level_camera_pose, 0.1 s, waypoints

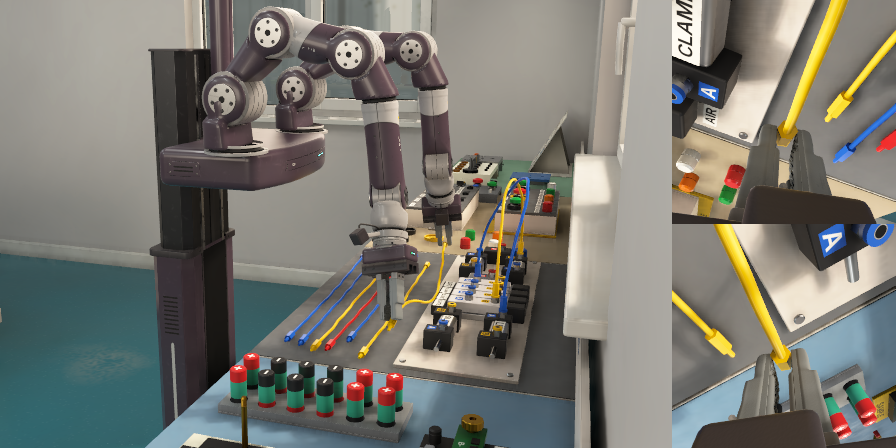R 103 475 1275, 1 89 -46, 84 -25 -48, 12. L 280 477 1821, 16 91 39, -98 12 15, 12. Base. Camera 559, 0 23 97, 100 0 0
R526619569501589454584475452012 L570619705516591539402512515012 B500500500

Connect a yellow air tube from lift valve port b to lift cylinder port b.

R528613567514594468576469443000 L570613699515597520401515504000 B499500500
